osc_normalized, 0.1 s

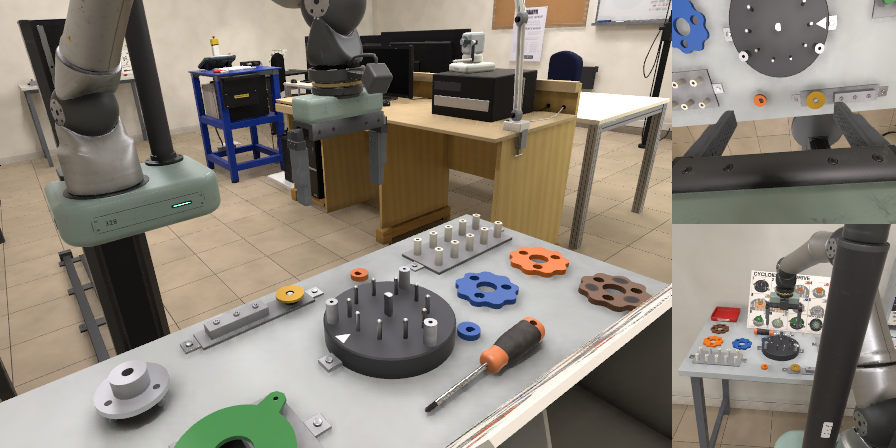R 583 217 192, 0 0 -100, -1 -100 0, 110. Base. Camera 1055 -118 389, -76 51 -40, 58 81 -6

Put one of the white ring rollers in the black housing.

[0.011, 0.028, -0.021, 0.000, 0.000, 0.000, -1.00, 0.000, 0.000, 0.000]
